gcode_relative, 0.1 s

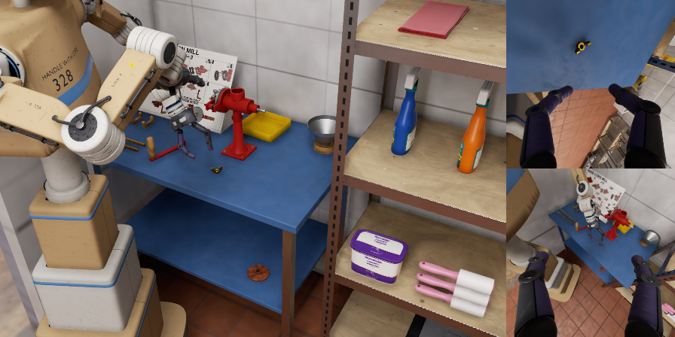R 356 -29 505, -18 76 -63, 96 28 7, 126, tips 0 -74 146, 0 74 147. L 344 291 113, 49 -24 -84, 86 -5 51, 56, tips 0 36 146, 0 -36 146. Base. Camera 669 -1215 1104, -8 82 -57, 100 8 -2

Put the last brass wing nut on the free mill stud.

T2 G91 G1 X5.4 Y-1.3 Z-2.8 A0.8 B3.4 C2.5 S55.3
